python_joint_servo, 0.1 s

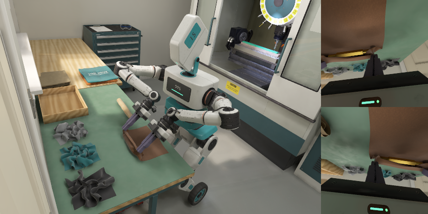R joints 102 20 -106 126 -130 96 -61, 477 -79 50, 72 -14 -68, 19 98 0, 2. L joints 112 42 -119 130 42 -63 94, 518 126 50, 72 -14 -68, 19 98 0, 2. Torso joints 228. Base. Camera 1052 808 837, -59 -62 -51, -75 65 8
right.servo_j([1.779, 0.346, -1.850, 2.198, -2.263, 1.679, -1.062])
right.gripper.move(0.002)
left.servo_j([1.956, 0.738, -2.085, 2.267, 0.740, -1.095, 1.646])
left.gripper.move(0.002)
torso.move(0.228)
base.move(0.000, 0.000, 0.000)

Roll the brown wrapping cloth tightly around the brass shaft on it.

right.servo_j([1.774, 0.340, -1.860, 2.205, -2.279, 1.686, -1.048])
right.gripper.move(0.000)
left.servo_j([1.941, 0.745, -2.088, 2.280, 0.703, -1.101, 1.664])
left.gripper.move(0.001)
